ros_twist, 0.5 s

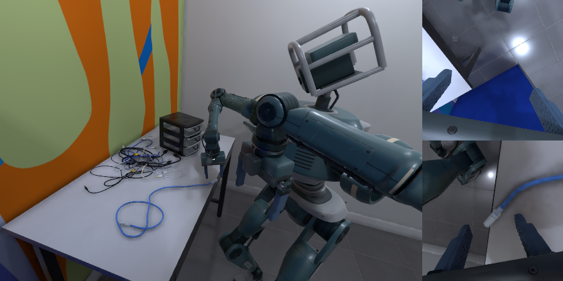R 209 -297 42, -15 6 -99, 90 -41 -16, 60. L 368 124 310, 0 0 -100, 0 100 0, 110. Camera 658 380 618, -47 -77 -43, -87 47 10

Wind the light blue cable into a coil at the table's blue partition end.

right_twist: {linear: {x: -0.003, y: 0.005, z: -0.028}, angular: {x: -0.03, y: -0.07, z: 0.05}}
right_gripper: {position: 0.060}
left_twist: {linear: {x: 0.000, y: 0.000, z: 0.000}, angular: {x: 0.00, y: 0.00, z: 0.00}}
left_gripper: {position: 0.110}
